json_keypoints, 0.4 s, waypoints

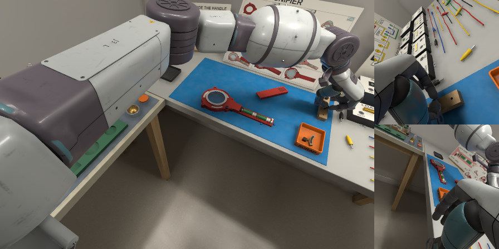R 541 -378 68, 1 19 -98, 39 90 18, 38, tips 21 29 153, 30 87 155, 6 87 154. L 828 -225 27, 18 2 -98, -11 99 0, 0, tips 24 -45 133, 27 -72 135, 9 -55 83. Base. Camera 208 34 500, 53 27 -80, 46 -89 0
{"right": {"points": [539.8, -401.6, 186.0, 529.3, -404.3, 63.1, 552.1, -352.1, 73.6], "thumb": [21.3, 28.8, 153.3], "index": [29.6, 87.1, 154.8], "middle": [5.7, 87.1, 154.5]}, "left": {"points": [807.0, -227.7, 145.2, 827.3, -215.1, 27.2, 829.5, -234.9, 27.2], "thumb": [24.0, -45.5, 132.6], "index": [26.9, -72.5, 135.2], "middle": [8.8, -54.8, 83.1]}, "base": [0.0, 0.0, 0.000]}

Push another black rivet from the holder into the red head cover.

{"right": {"points": [539.4, -401.6, 186.2, 528.9, -404.3, 63.2, 551.7, -352.2, 73.8], "thumb": [21.7, 29.4, 153.6], "index": [29.6, 87.6, 154.8], "middle": [5.7, 87.3, 154.5]}, "left": {"points": [804.0, -217.8, 167.3, 824.6, -205.7, 49.3, 826.4, -225.6, 49.2], "thumb": [24.1, -47.4, 131.7], "index": [26.9, -71.4, 133.7], "middle": [8.7, -54.8, 83.6]}}
